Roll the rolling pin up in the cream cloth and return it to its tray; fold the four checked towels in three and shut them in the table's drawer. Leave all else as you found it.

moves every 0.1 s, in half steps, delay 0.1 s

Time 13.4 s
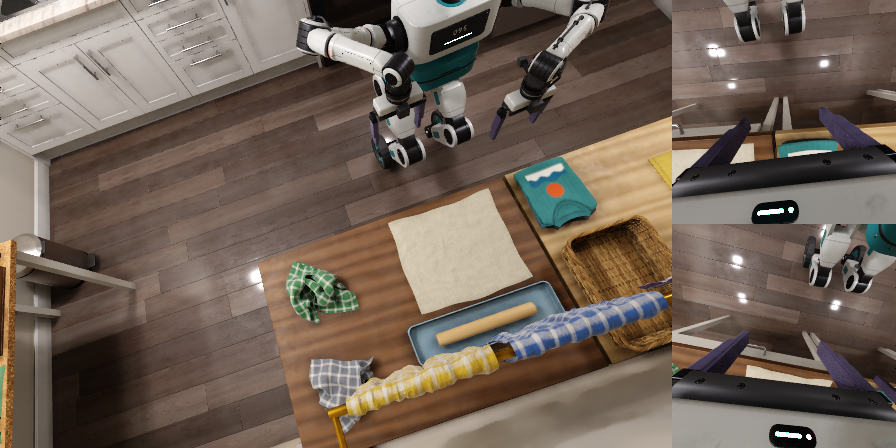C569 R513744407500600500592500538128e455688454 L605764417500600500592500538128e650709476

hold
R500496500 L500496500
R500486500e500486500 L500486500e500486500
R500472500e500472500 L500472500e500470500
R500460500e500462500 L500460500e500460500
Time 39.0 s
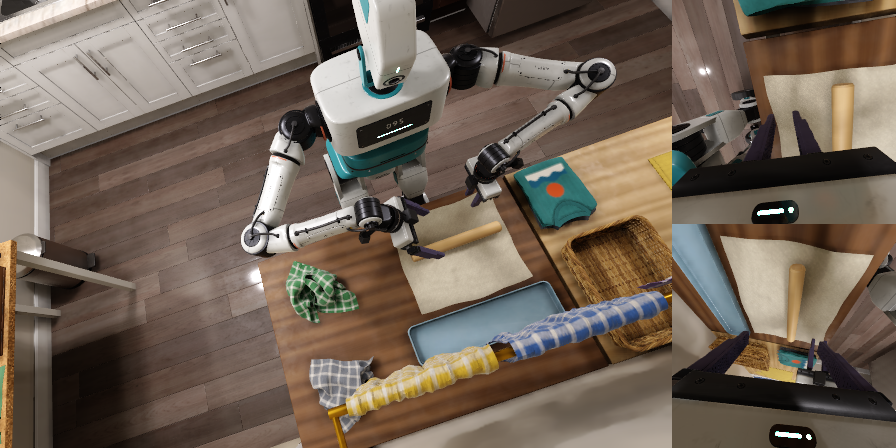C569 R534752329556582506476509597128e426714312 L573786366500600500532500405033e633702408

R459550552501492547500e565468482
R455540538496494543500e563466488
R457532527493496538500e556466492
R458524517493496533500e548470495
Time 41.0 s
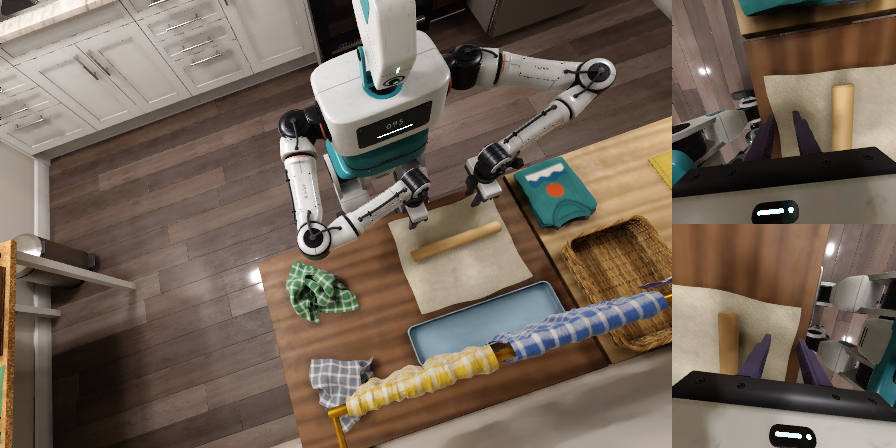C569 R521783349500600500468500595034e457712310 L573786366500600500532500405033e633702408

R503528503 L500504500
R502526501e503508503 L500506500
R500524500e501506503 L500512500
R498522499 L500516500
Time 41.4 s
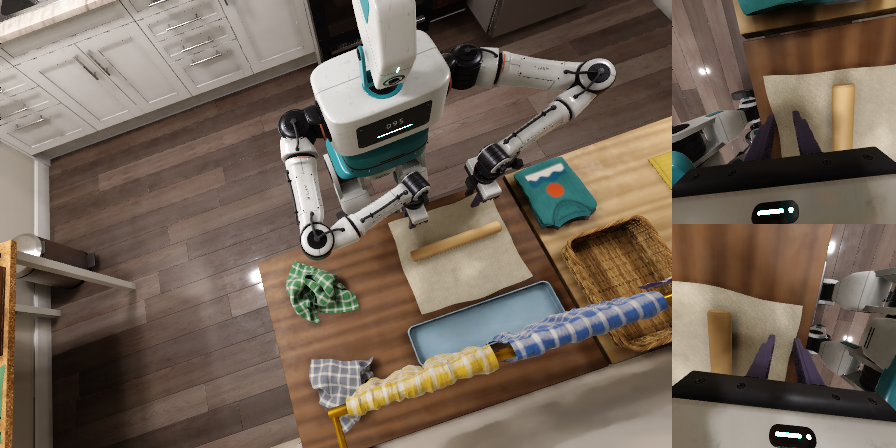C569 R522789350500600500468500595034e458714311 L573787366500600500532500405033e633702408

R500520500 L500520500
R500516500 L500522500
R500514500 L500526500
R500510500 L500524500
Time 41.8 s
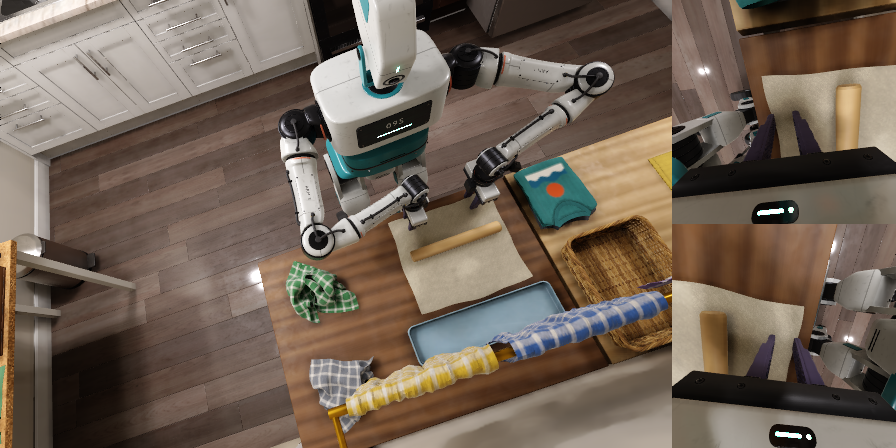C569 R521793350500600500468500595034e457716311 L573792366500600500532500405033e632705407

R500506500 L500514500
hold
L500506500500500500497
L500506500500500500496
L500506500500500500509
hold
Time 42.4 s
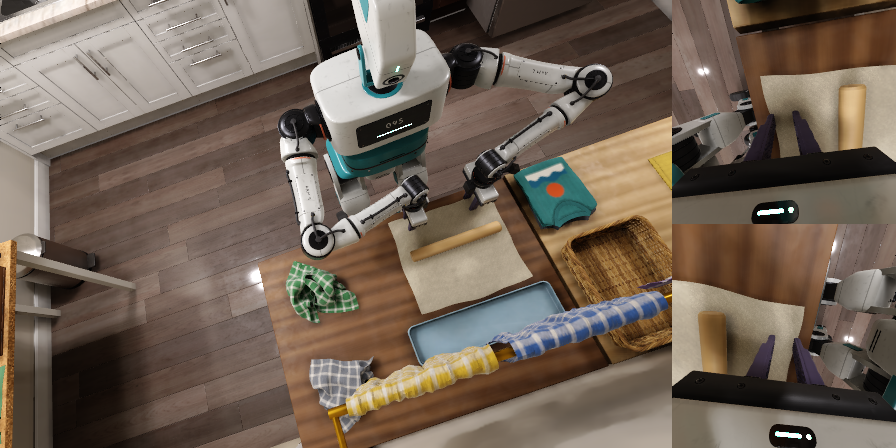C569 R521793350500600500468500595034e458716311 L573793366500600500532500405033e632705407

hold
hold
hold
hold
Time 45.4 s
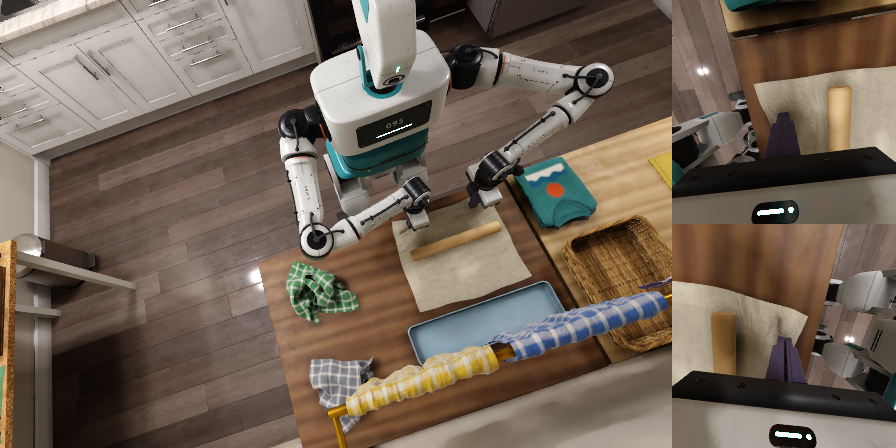C569 R522790347500600500468500595002e457715311 L574790362500600500532500405000e632704407

R501496498 L503496492500500500540
R501496498 L503496492500500500537
R501496498 L502496494
hold
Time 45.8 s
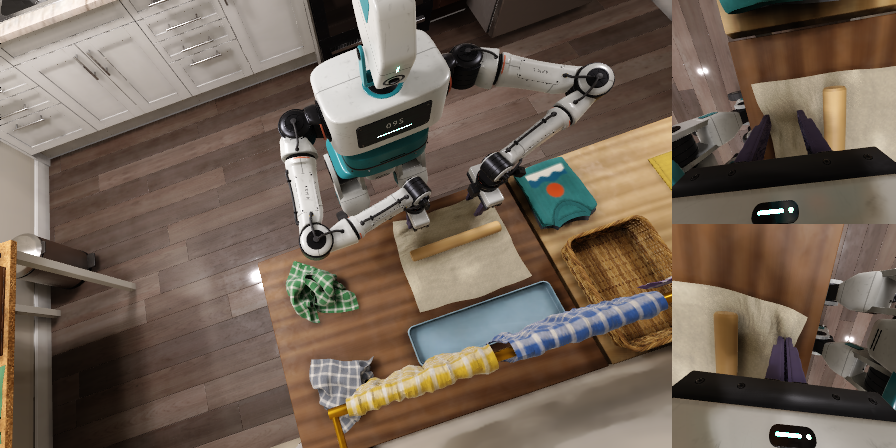C569 R523789347500600500468500595002e457714311 L575789361500600500532500405050e632704406

hold
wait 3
L500506500
L499512502
L499514502
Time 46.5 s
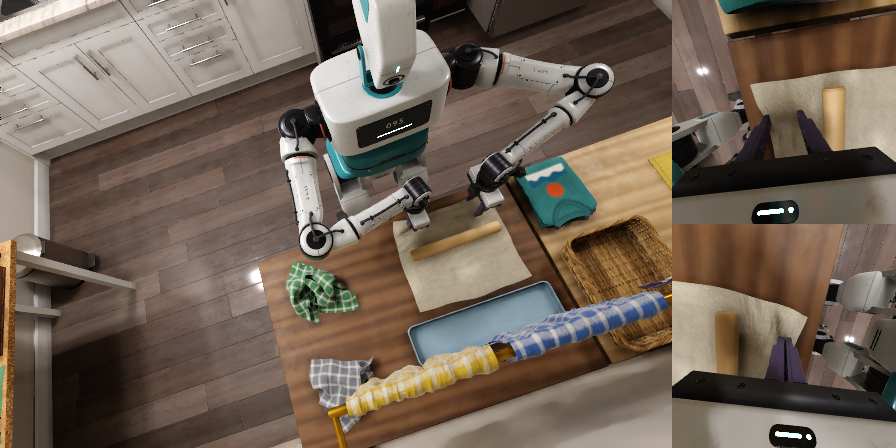C569 R523789347500600500468500595002e457714311 L575790361500600500532500405050e632704406

L499514502e498502495
L499514504e498500495
L499514502
L499508502
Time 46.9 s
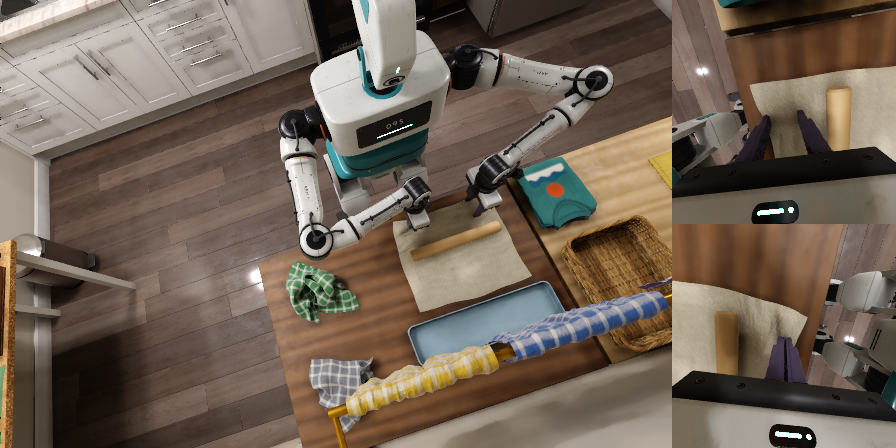C569 R523789347500600500468500595002e457714311 L574793361500600500532500405050e632705405

hold
R500500500 L500504500500500500493
hold
hold
hold
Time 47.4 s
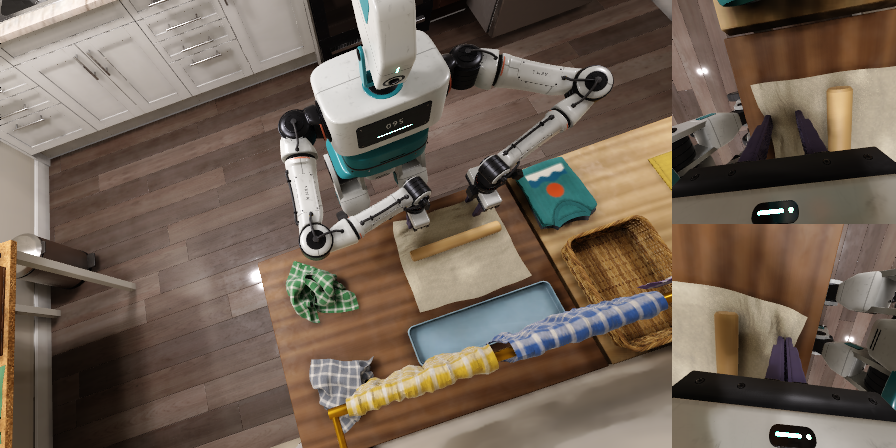C569 R523789347500600500468500595002e457714311 L574793361500600500532500405043e632705405

hold
hold
L500504500500500500493
hold
L502504501500500500497
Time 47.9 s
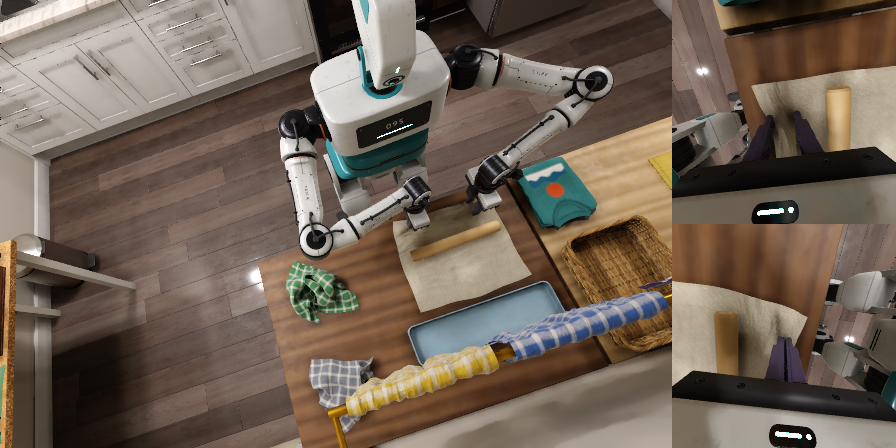C569 R523789347500600500468500595002e457714311 L574793361500600500532500405036e632705405

hold
hold
hold
L499504502500500500493
hold
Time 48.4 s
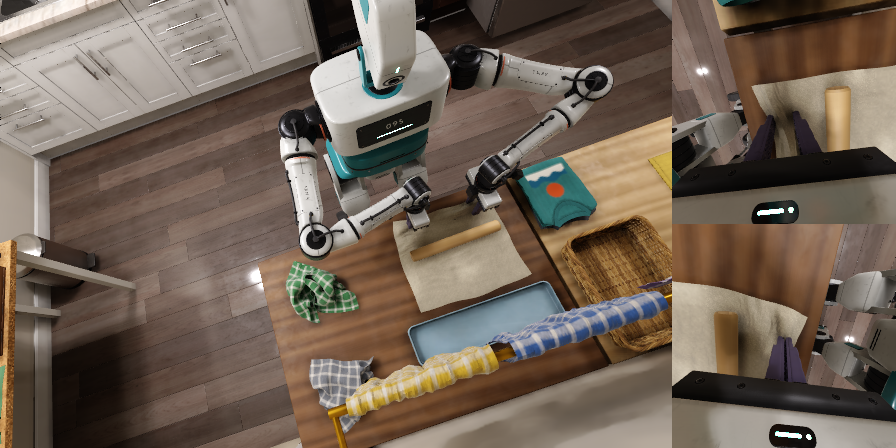C569 R523789347500600500468500595002e457714311 L574793362500600500532500405026e632705405

hold
hold
L502504501500500500493
hold
hold
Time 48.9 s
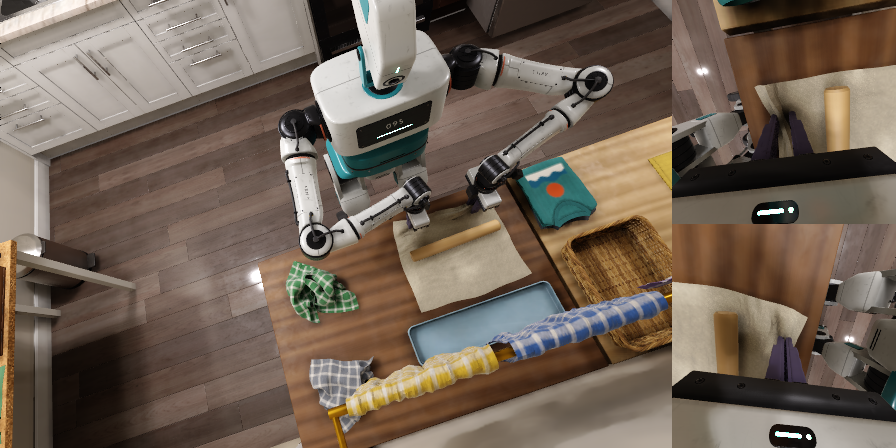C569 R523789347500600500468500595002e457714311 L574793362500600500531500405020e632705405

hold
L500504500500500500493
hold
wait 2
L502504501500500500495
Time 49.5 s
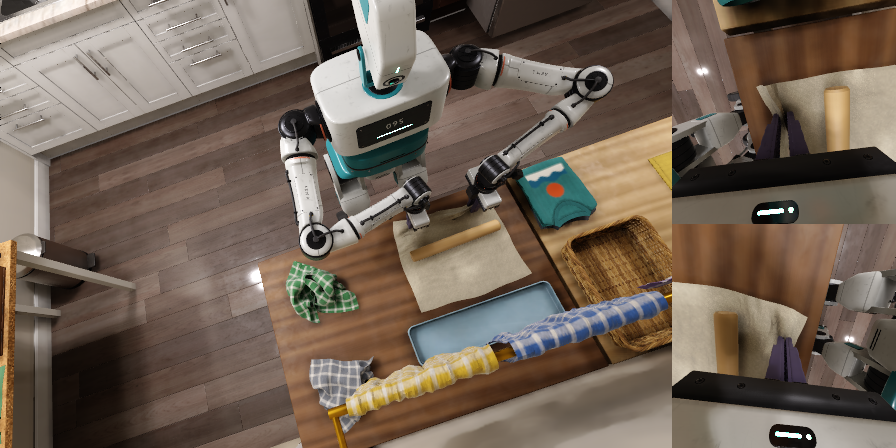C569 R523789347500600500468500595002e457714311 L574793362500600500531500405013e632705405

hold
L502504501500498500497
hold
hold
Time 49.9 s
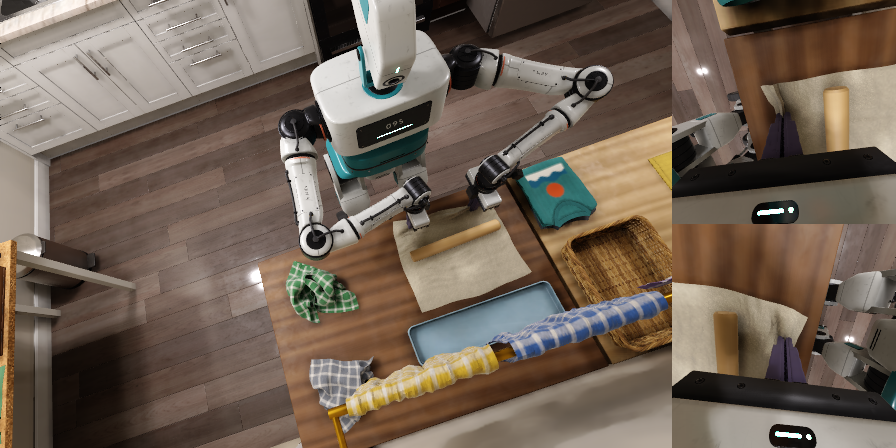C569 R523789347500600500468500595002e457714311 L574793362500600500532500405002e632705405

hold
L500504500500500500497
L500504500500500500504
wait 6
R502490494 L503490497
R504480489 L505478491
R505476485 L504472489
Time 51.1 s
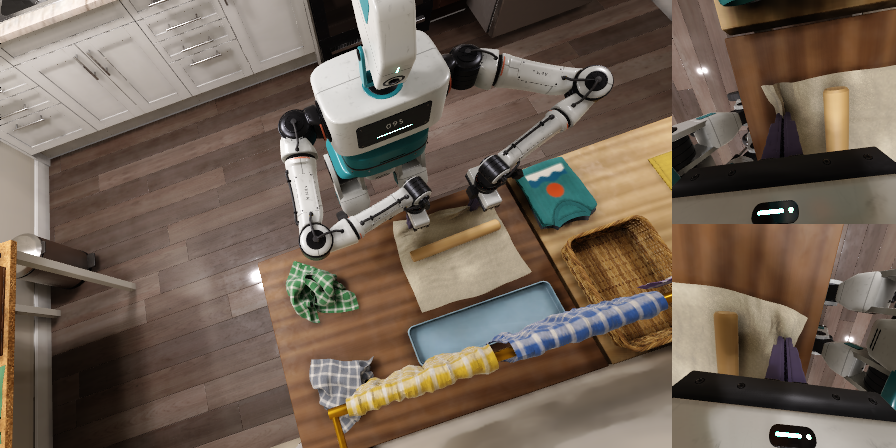C569 R523788346500600500468500595002e457713310 L575792361500600500532500405002e632704406

R506476483 L503472484
R505476479 L506474483
R506476477 L506474481
R508476477506500502500 L507474479504500499500
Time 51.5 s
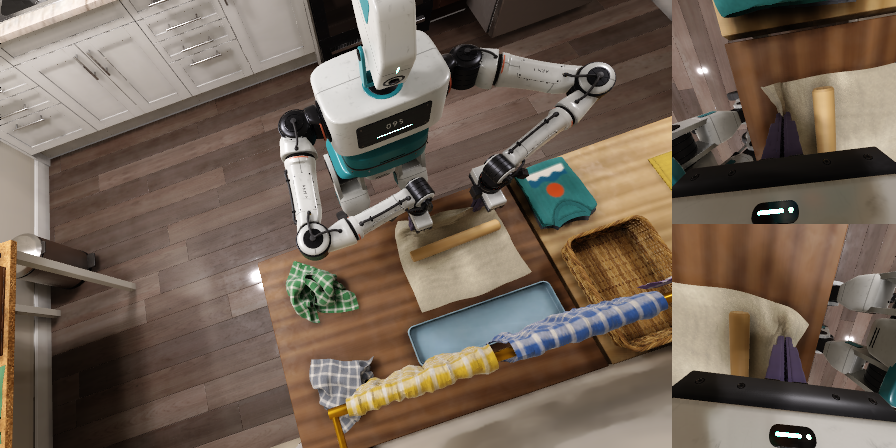C569 R524783342500600500468500595002e456710310 L576786358500600500532500405002e632701405

R508476475509500503500 L507476479510500501500
R510474470511500504500 L508476477511500504500
R511476468511500504500e503482499 L509476474511500504500
R512480466511500504500e506486500 L507482473511500504500
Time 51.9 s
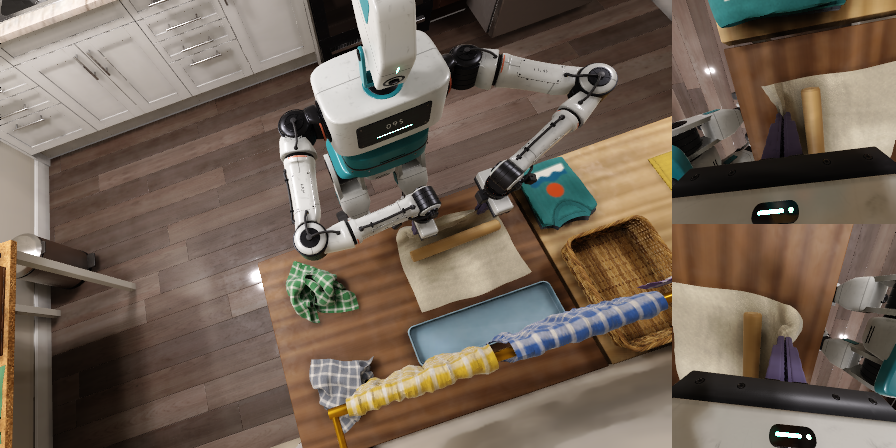C569 R526777336498600507468492594002e456708310 L577780353498600507532507406002e630699400

R510486465511500504500 L507486473511500504500
R509494467511500504500 L509494474511500504500
R511500468509500503500 L509500474511500504500
R512502466509500503500 L510500472511500504500
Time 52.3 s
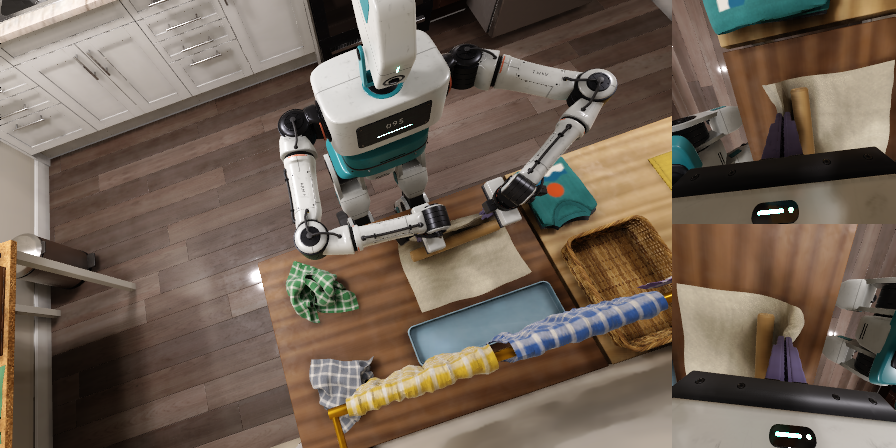C569 R528775329495599516469483593002e458708310 L579778347494599516532517407002e628699394

R512502466511500504500 L509500474509500503500
R511502468511500504500 L508500475509500503500
R510504472509500503500 L510498478512500502500
R508506475508500503500 L507500479510500501500e483498471
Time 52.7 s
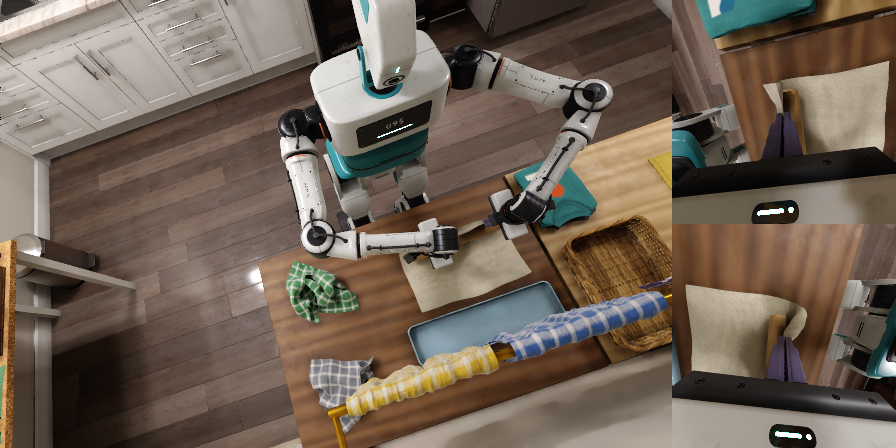C569 R531775322492597525469474591002e462709311 L581778341492597524531526408002e624700388

R508506477508500503500 L504502482508500503500e486498478
R505506479508500503500 L506504483508500503500
R506508481508500503500 L505504485508500503500
R506510481508500503500 L505506485508500503500
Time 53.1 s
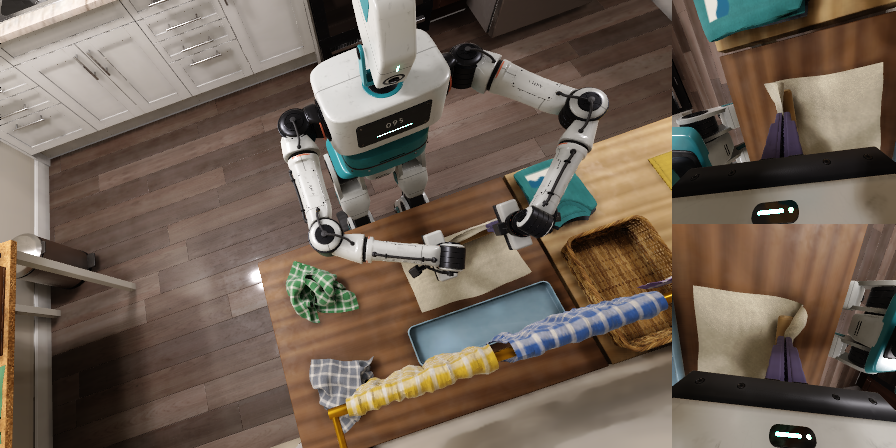C569 R533776317490595531470468590002e467710312 L582778337490595531530533410002e621700383

R506512483508500503500 L505506485508500503500
R505512485506500502500 L505508487508502503500
R503514486506500502500 L504510489506500502500
R502516488508500503500 L503510492506500500500
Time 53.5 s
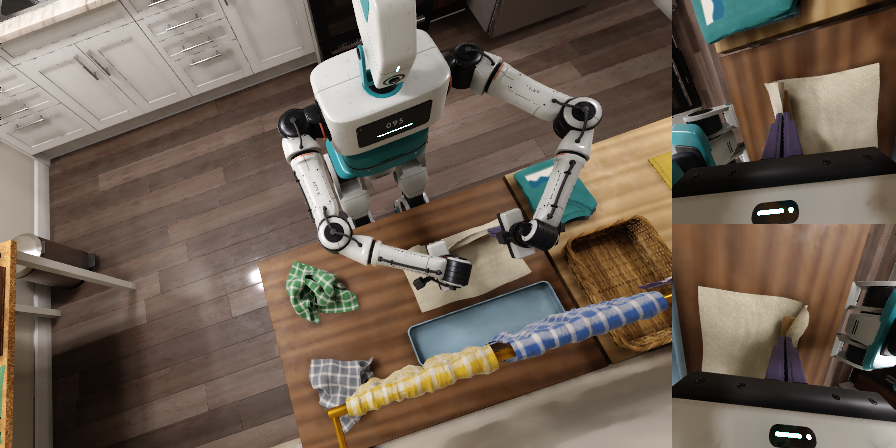C569 R534779313488593536470462588002e472712314 L583780334488592536529538412002e618702378

R503514492508500503500 L502510494508500503500
R501508496 L501508496
R501504498
hold
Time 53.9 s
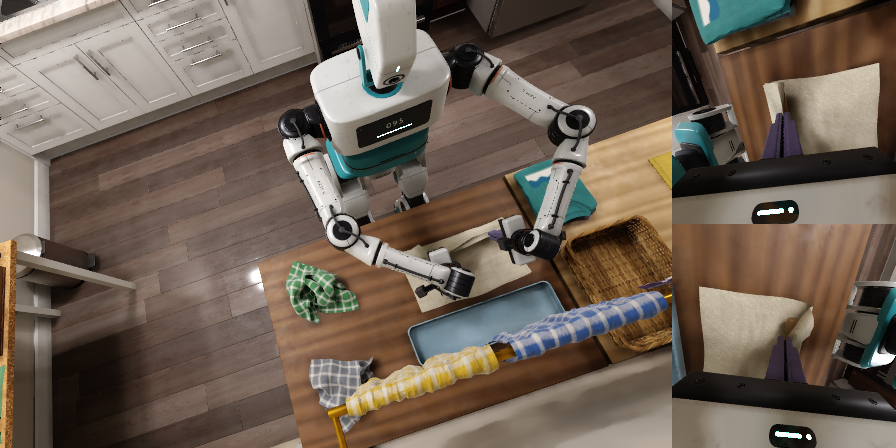C569 R534781312487591540471458586002e475713316 L584782333486591540529542414002e616704376

hold
hold
R503500492 L503500492
R503502486 L505502487
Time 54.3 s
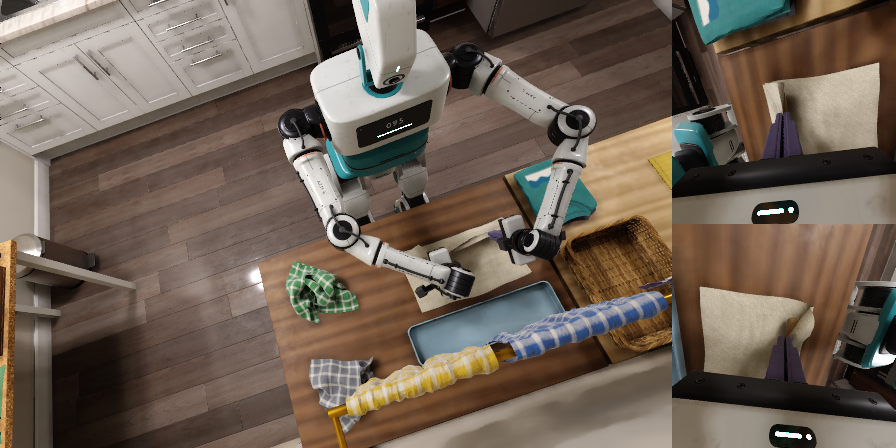C569 R534781311487591540471458586002e475713316 L584781333486591539529542414002e615704376

R505504485 L505506485
R505506485 L505506487
R505508485 L505506487
R505508487 L505508487
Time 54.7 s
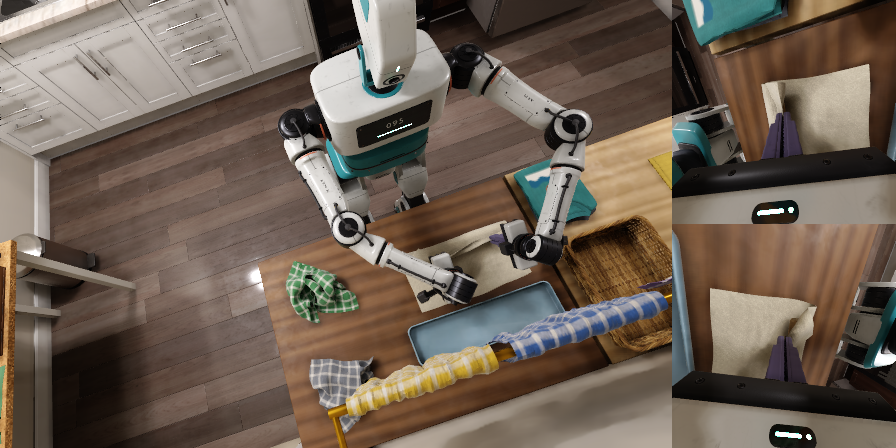C569 R536782308487591540471458586002e480713318 L585783330486591540529542414002e613705374

R503508486 L504508489
R502508488 L503508491
R503508491 L503508492
R503510491 L504510493
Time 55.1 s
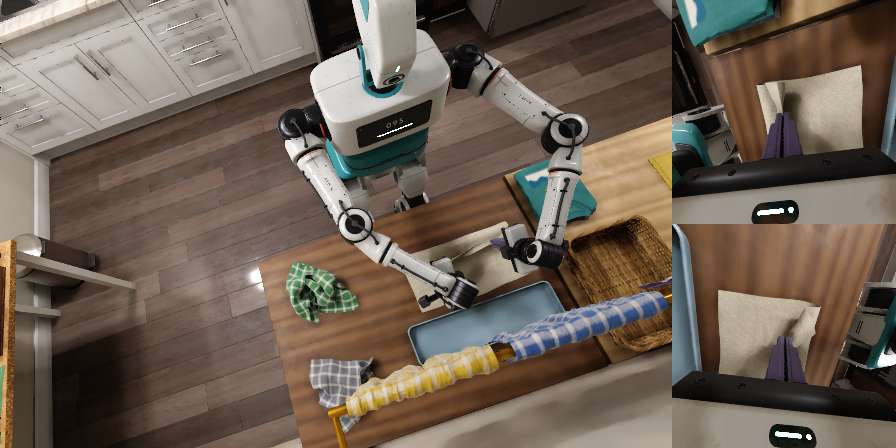C569 R536784306487591540471458586002e483713320 L586784327486591540529542414002e612706372

R503512491 L504512493
R503512491 L503512492
R503512492 L502512494
R502514494 L502512494
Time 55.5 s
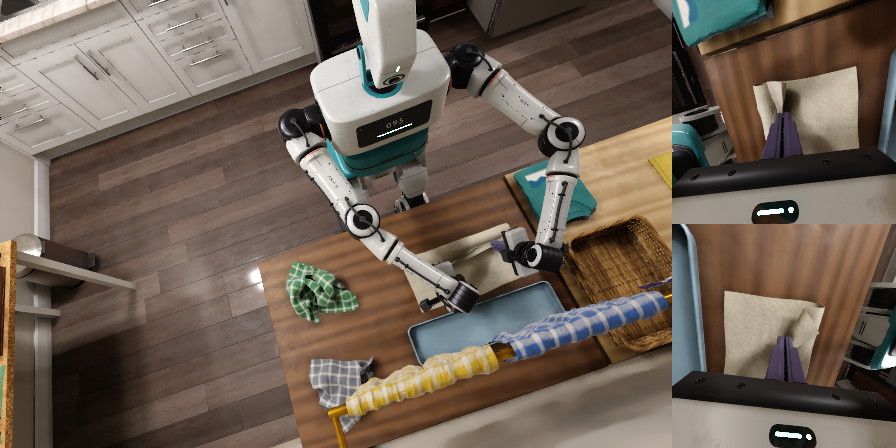C569 R537787304487591540471458586002e488714323 L586787326486591540529542414002e610708371

R502514494 L501514496
R502512494 L501514496
R501506498499500502500 L501510498
hold
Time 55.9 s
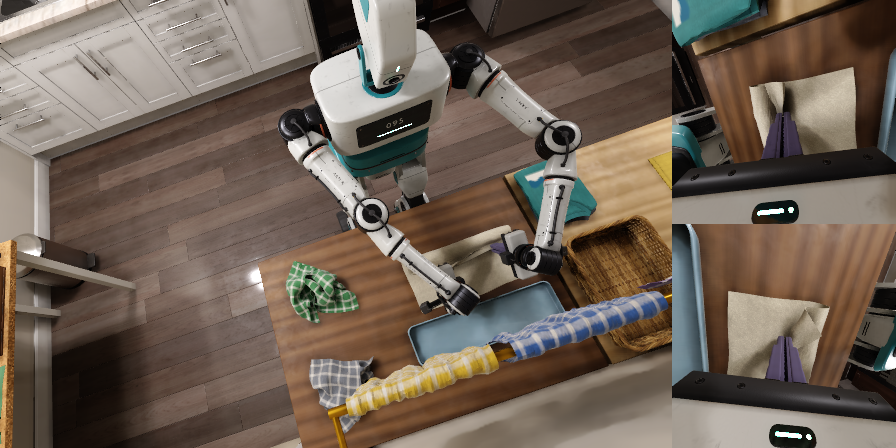C569 R537789303487591540471458586002e494715328 L586790325486591540529542414002e609709370

hold
hold
R500500500500500500510 L502500501500500500510
R500500500500500500508 L500500500500500500508
hold
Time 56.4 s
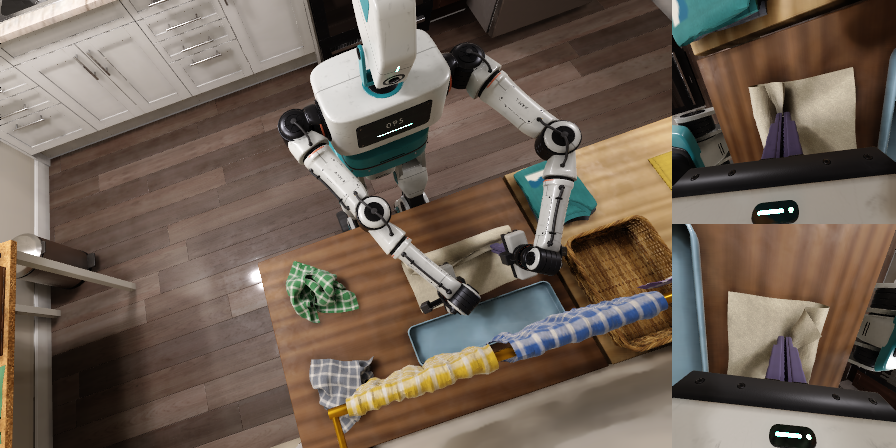C569 R537789303486591540471458586002e494715328 L587790325486591540529542414002e609709370

L500500500
hold
hold
R500500500500500500511 L500500500500500500510
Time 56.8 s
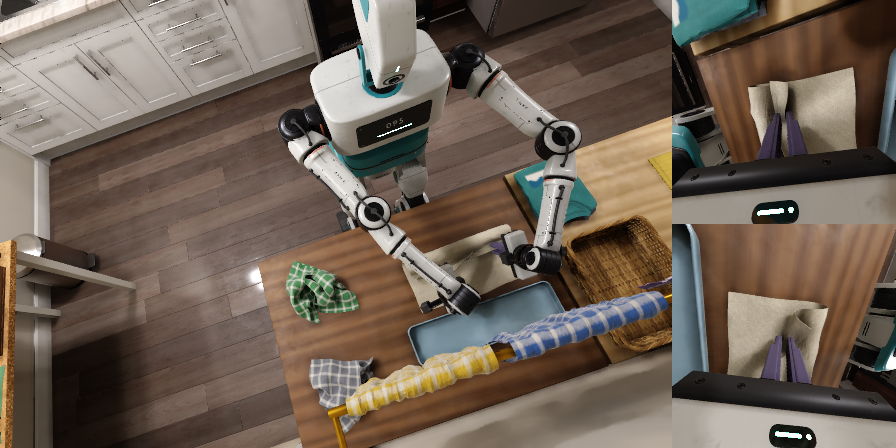C569 R537789303486591540471458586010e494715328 L587790325486591540529542414010e609709370

hold
hold
hold
hold
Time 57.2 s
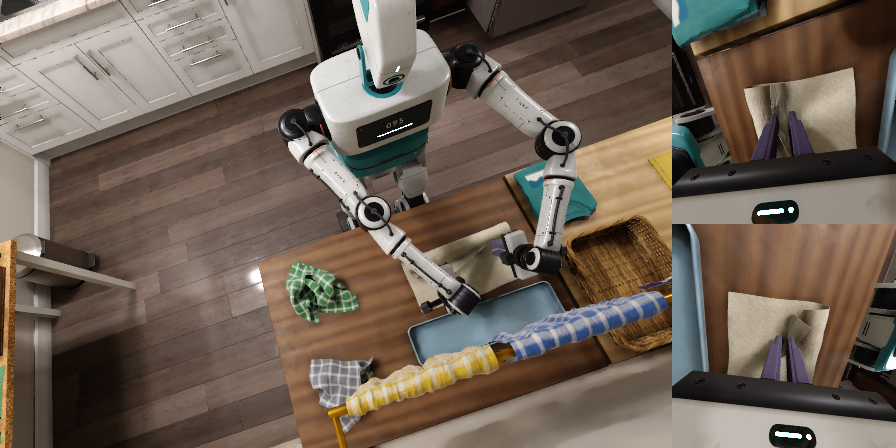C569 R537789303486591540471458586021e494715328 L587790325486591540529542414020e609709370

hold
L500498500
R501492496496500499500 L501490498496500499500
R501480496491500497500 L501480496491500497500e517474512
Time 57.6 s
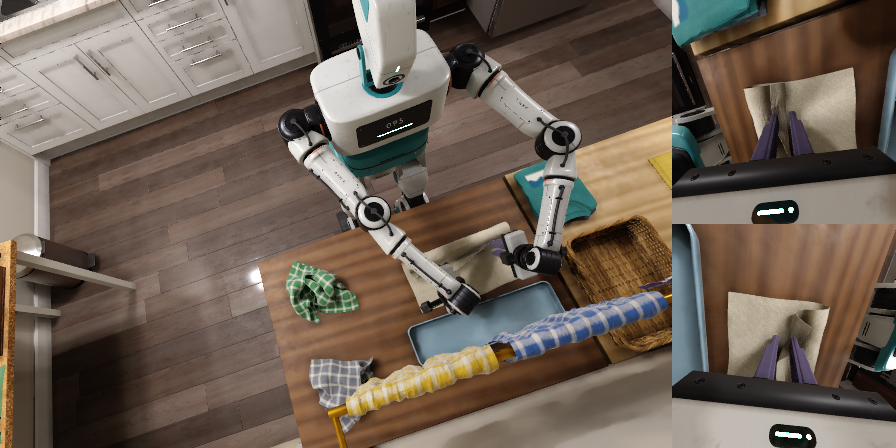C569 R537789303486591539471458586021e491715326 L587789325486591539529542414020e610709370

R497474497489500496500 L502476494489500496500e520474515
R498472499487500494500e440482460 L501474496487500495500e524476517
R501458496484500492500e442472465 L503462492483500494500
R496446494481500494503e440464471 L504448489479502493507
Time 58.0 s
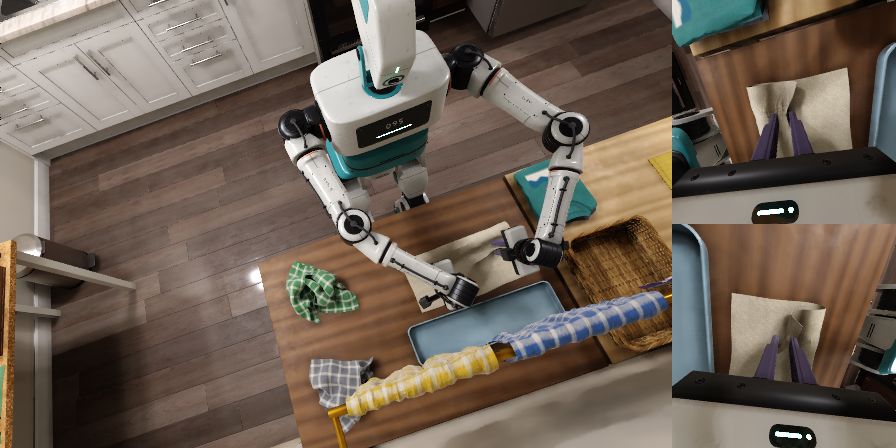C569 R537783302490595530470468590021e477710316 L587784324490595530530532410020e615702375

R491452495484500492500e447468476 L502454488477512492500
R487464494491500490505 L503468486478522490514
R480474489495500490500 L499478485478526490500
R472476484495502490507 L496480482478526490515
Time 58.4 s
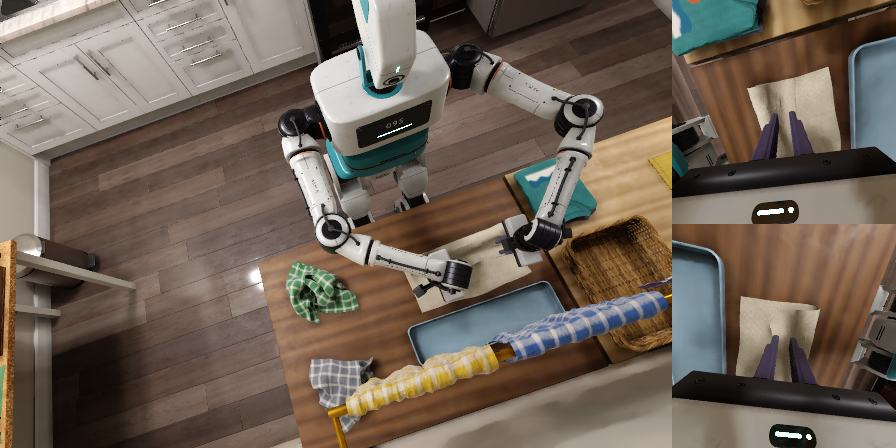C569 R535774300496598520468480593026e465705311 L588775321499599514521514403034e619696380

R467476480494502492500 L494480481478526490500
R461476478494500492503 L490480480478526490507
R458480475494500492500 L489482477478526490500
R456482474494500492500 L487484476478526490507
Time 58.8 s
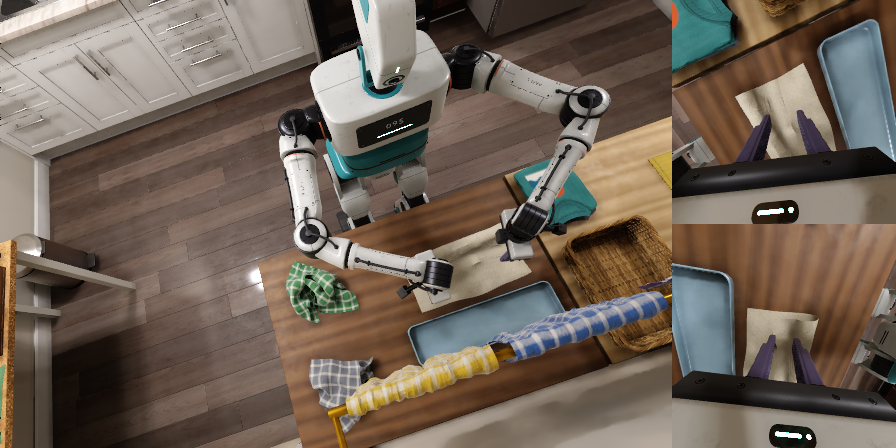C569 R527768296503599515468487594032e452703309 L586771317508600496502496400048e620694383

R456484474494500492500 L485486476478526490500
R456486474494502492505 L485486476478528490508
R458488475494502492500e444492502 L484488478478528490500e504490508
R464492477494500492503e450490504 L484490478478526490507
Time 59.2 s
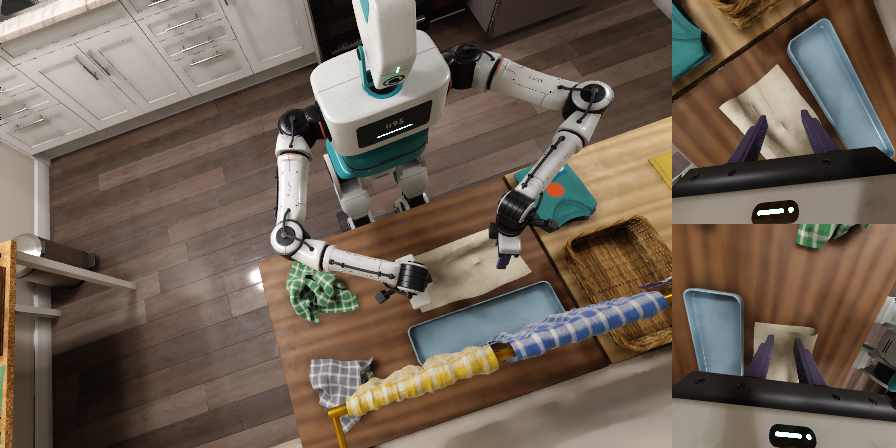C569 R518765290510599510468494595037e439702309 L583767311512597478481480404063e621692384

R469494479494500492500e454498505 L486494478478526490500e502500505
R475496481494500492500 L486496478479526488506e506502508
R481498483496500492500 L488496479480522485500
R486500487500500494500 L491498482482518477507
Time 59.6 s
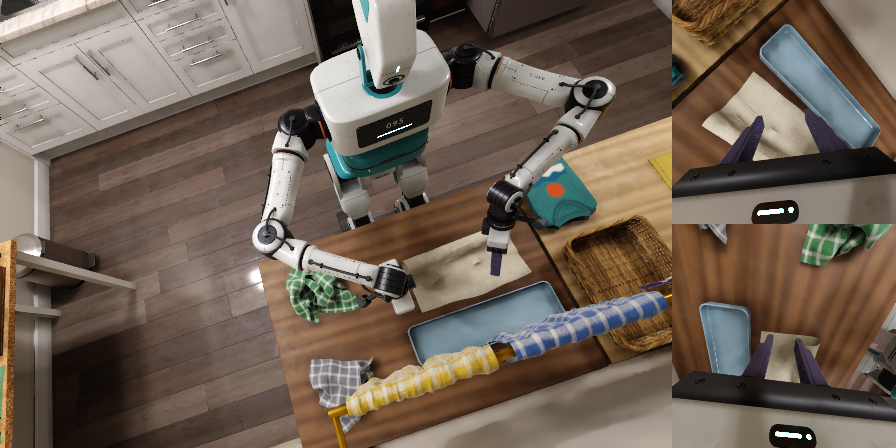C569 R511764285516598506468500595040e430703310 L580766307515590460460468414076e622692386

R485500488501500496500 L493498483484518473500
R485502488501500496504 L493500483484518473506
R487500487502500494500 L491500482483516475500
R487500487502500494500 L491500482486516474507
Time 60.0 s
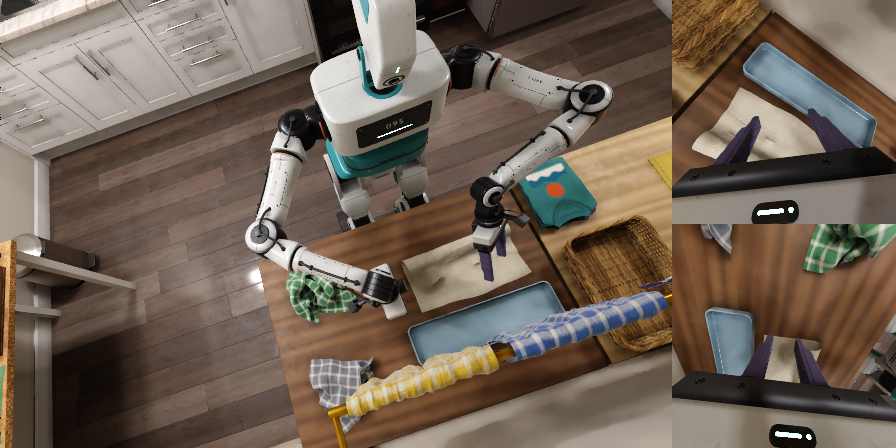C569 R508764283520598507468500595040e427704310 L578766303525581446443467425089e619692381

R487500487501500496500 L491500482486516474500
R487500487501500496506 L491502484484516473506
R489502490502500494500 L491506484484518473500
R491502490 L491506484484518473506
